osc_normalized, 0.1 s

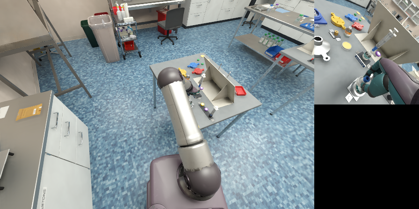R 668 -135 980, 1 0 -100, 65 -76 0, 4, tips 15 33 124, 16 58 126, 7 45 63, -10 42 56, -22 42 51. Base. Camera 17 151 1748, 59 -2 -80, -4 -100 0

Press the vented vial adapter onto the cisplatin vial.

[-0.020, -0.025, -0.004, 0.000, -0.001, -0.006, 1.00, 0.000, 0.000, 0.000, 0.000, 0.000, 0.000, 0.000, 0.000, 0.000, 0.000, 0.000, 0.000, 0.000, 0.000, 0.000, 0.000, 0.000, 0.000]
